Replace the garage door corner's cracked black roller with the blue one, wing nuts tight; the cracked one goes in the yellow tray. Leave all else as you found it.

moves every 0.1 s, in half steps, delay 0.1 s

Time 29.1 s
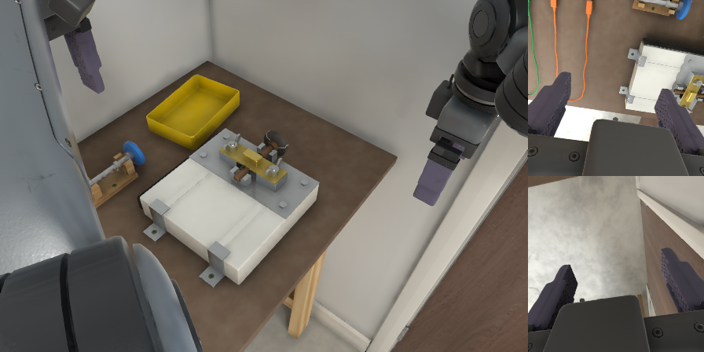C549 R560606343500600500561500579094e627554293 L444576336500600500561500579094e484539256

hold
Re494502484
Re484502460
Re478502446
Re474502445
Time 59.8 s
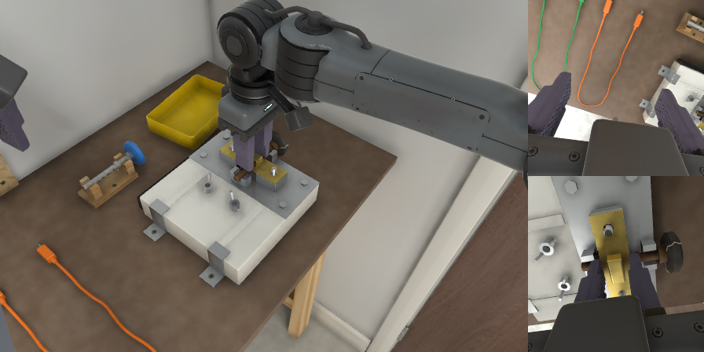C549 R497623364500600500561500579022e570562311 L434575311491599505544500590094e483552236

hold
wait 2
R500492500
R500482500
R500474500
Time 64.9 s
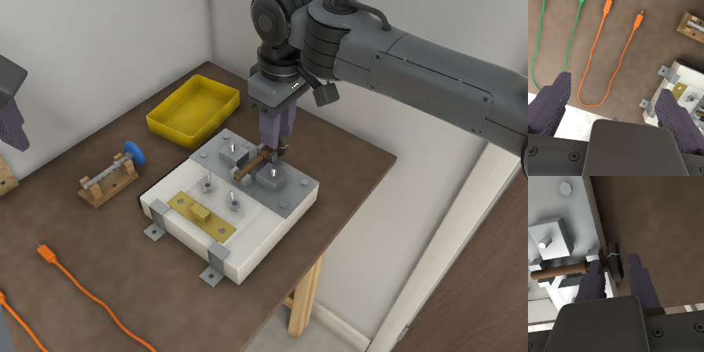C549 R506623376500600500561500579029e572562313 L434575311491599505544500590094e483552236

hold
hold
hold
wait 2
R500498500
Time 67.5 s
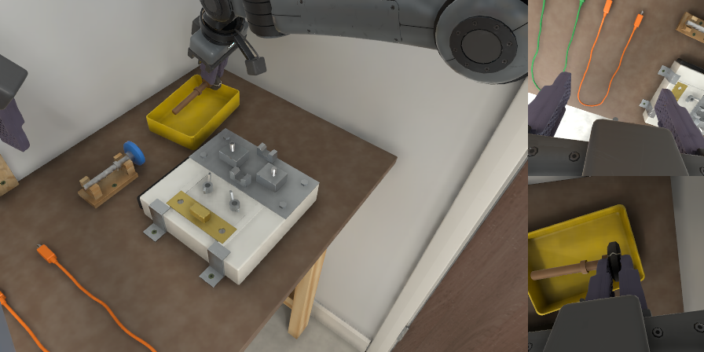C549 R476621416480592535560483578013e554548339 L434575311491599505544500590094e483552236

R499514498502502501500
R499528496504502499500
R499538496
R500538500
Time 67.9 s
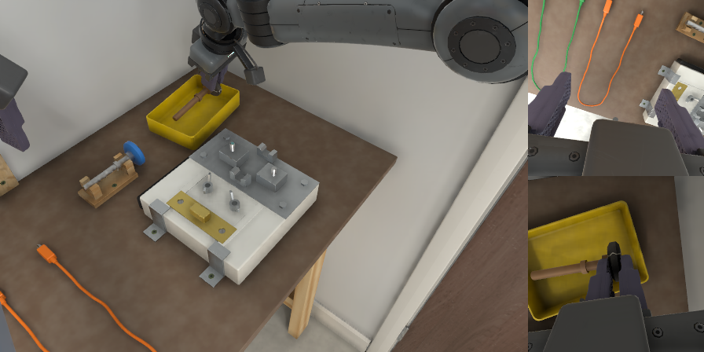C549 R476625415481591537560481577013e553547339 L434575311491599505544500590094e483552236

R499528502
R500518500
hold
hold
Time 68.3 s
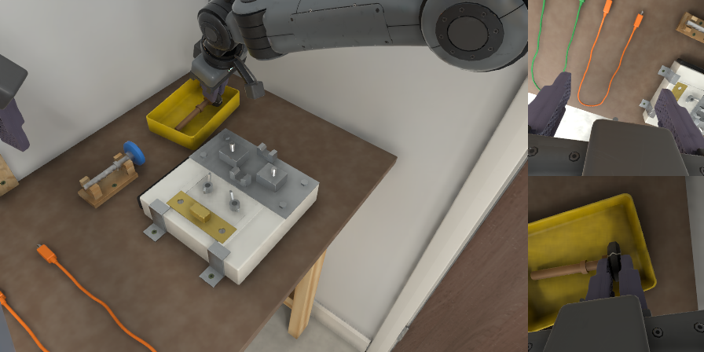C549 R476631415481591537561481577013e550545340 L434575311491599505544500590094e483552236

hold
R500500500500500500516
hold
hold
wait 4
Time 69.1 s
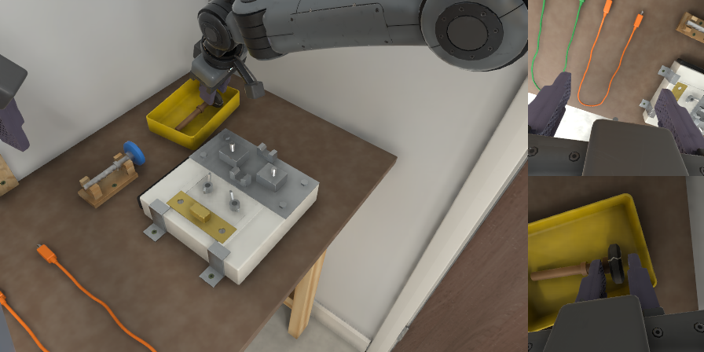C549 R476631415481591537561481577029e550545340 L434575311491599505544500590094e483552236

hold
R500488500
R498466499
R487458486498500501500
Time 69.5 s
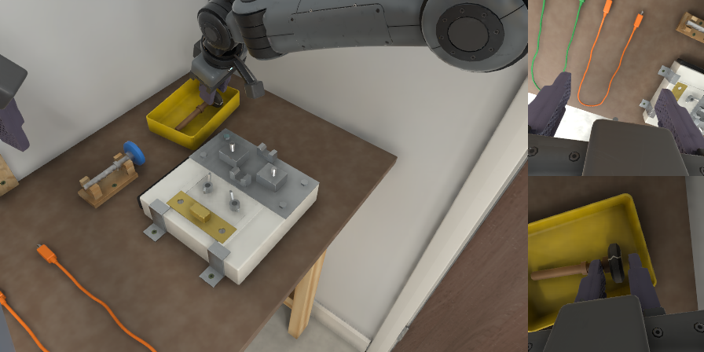C549 R476630415481591537561481577029e550545340 L434575311491599505544500590094e483552236

R470466460495500503500
R452476436493500504500
R440486420490500505500
R437492417490500505500
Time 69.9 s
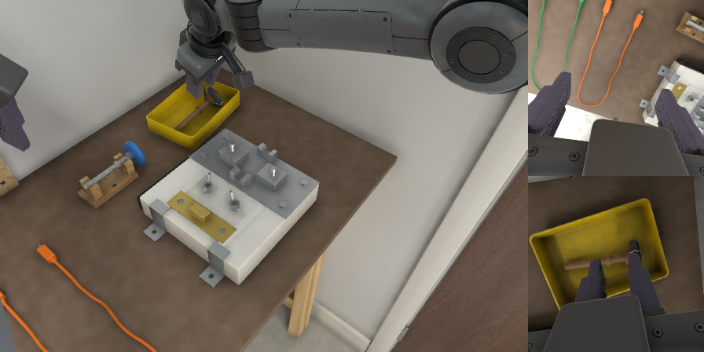C549 R470622407479592534561485578029e551549336 L434575311491599505544500590094e483552236

R435494417490500505500
R437496417490500505500
R437500415490500505500
R444504426492498506500
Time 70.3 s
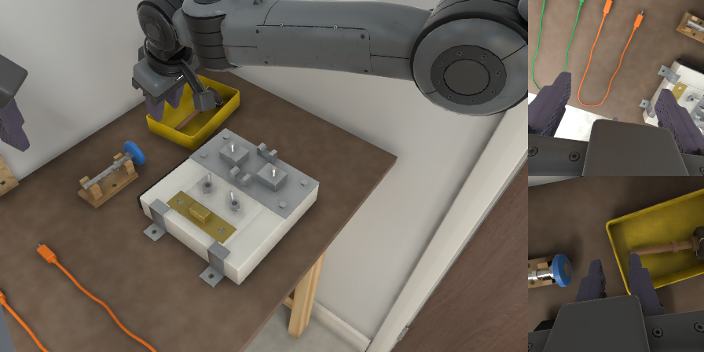C549 R456621389475593527561494579029e545548328 L434575311491599505544500590094e483552236

R458510444494498505500
R476510468495500503500
R489504487
hold
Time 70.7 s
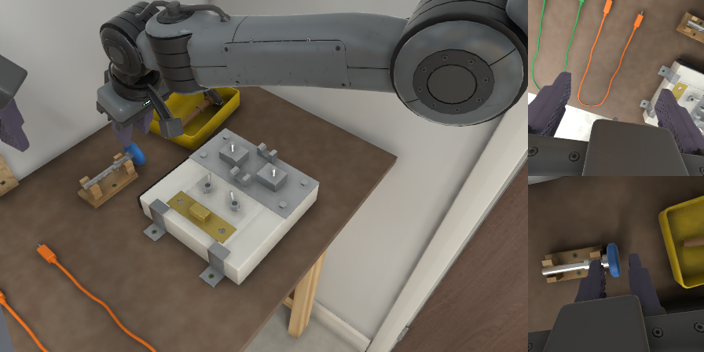C549 R447622376472593522561499579029e539547324 L434575311491599505544500590094e483552236

hold
hold
hold
R500522500
R500544500
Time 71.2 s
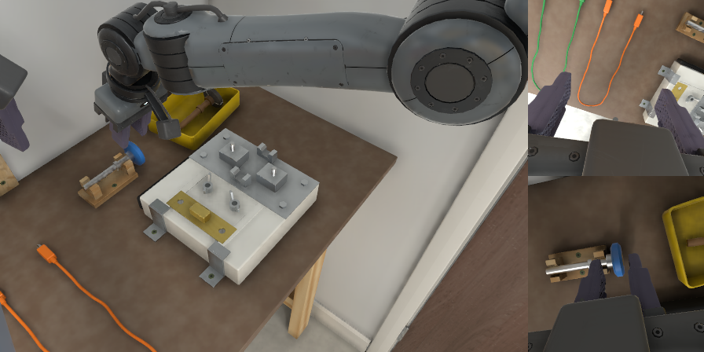C549 R446623375472593522561500579029e539546323 L434575311491599505544500590094e483552236

R500536500
R500518500
hold
R502502501
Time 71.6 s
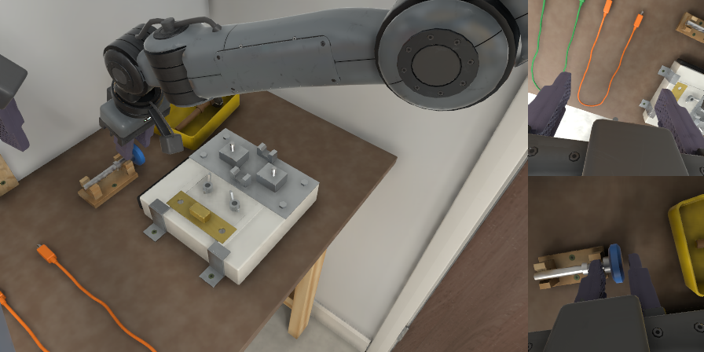C549 R446630375472593522561500579029e536544325 L434575311491599505544500590094e483552236

hold
hold
R500500500500500500472
hold
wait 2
